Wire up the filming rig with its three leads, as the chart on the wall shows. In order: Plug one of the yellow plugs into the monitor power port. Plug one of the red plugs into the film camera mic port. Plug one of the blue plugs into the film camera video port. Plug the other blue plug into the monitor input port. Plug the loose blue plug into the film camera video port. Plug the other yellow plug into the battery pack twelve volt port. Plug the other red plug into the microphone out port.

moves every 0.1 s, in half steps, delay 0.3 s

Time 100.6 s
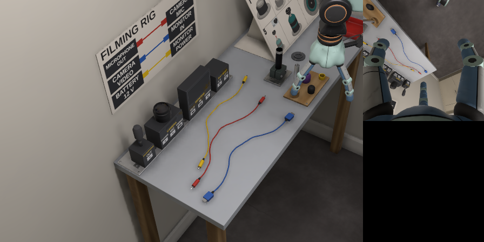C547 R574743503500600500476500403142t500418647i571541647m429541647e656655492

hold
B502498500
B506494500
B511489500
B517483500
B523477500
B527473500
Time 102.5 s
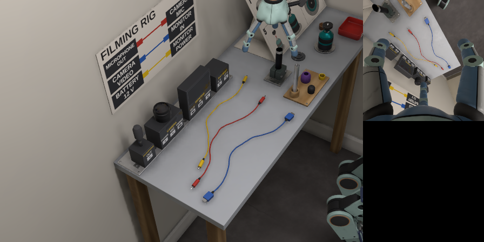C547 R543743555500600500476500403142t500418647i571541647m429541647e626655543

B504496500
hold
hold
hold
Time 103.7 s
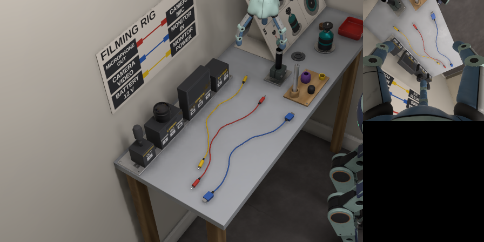C547 R537743554494600505491505401123t500431647i560535647m440535647e624655548

R487528477523450513500t500506500i490494500m510494500
R488526479522450511500t500507500i490494500m510494500
R485528478523450509500t500508500i490494500m510494500
R484530480523450509500t500508500i490494500m510494500
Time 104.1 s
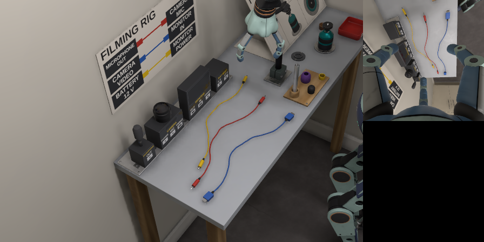C547 R533749549484597518523522405104t500437647i551529647m449529647e623655546

R485530481520450508500t500508500i490494500m510494500
R485530481520450508500t500508500i490494500m510494500
R485530481517450508500t500508500i489494500m511494500
R483532482517448508500t500511500i489494500m511494500
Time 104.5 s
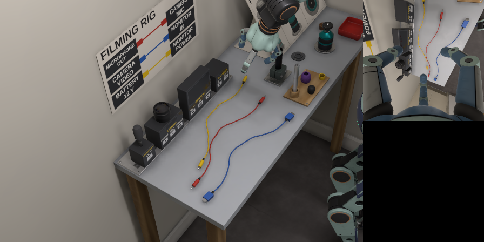C547 R530755545469592525554539425079t500447647i539522647m461522647e623655545

R482534481518446505500t500512500i489494500m511494500
R482534481517446503500t500512500i489494500m511494500
R480534482515446504500t500512500i495497500m505497500
R479538483512446504500t500513500i495497500m505497500
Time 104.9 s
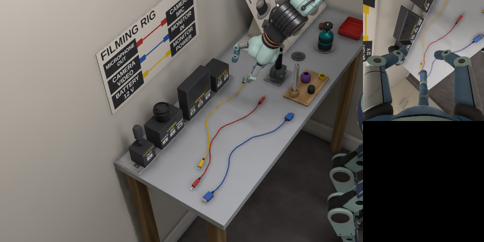C547 R525763540454586522578551463049t500461647i525514647m475514647e620655545

R472544480505448504500t500513500
R464554476497448502500t500503499i493496498m507496498
R454570471482450502500t500512495i482489491m518490491
R444582468470452506500t500506498i493496497m507496497
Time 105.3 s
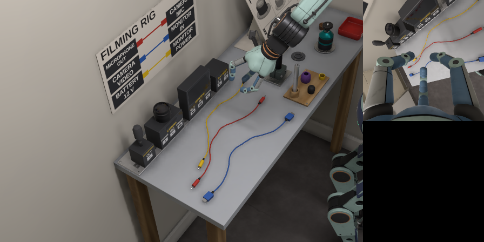C547 R519772535446584507584554500030t500476647i519511647m481511647e614657544

R447576471472450509500t500514495i488493493m512493493
R452560479483448511500t500497503i510506505m490505505
R460548484492446513500
R467540486495446513500m490506505
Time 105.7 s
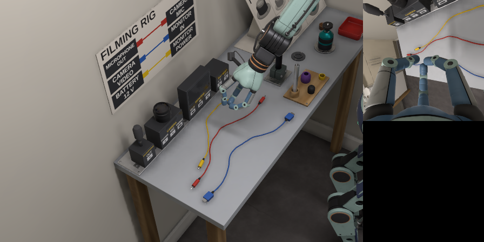C547 R508789527446580473577559523004t500486643i507504641m493504641e595666546

R468538488497444514500
R466540489498444516500
R463544484498444516500
R460550481499450513500
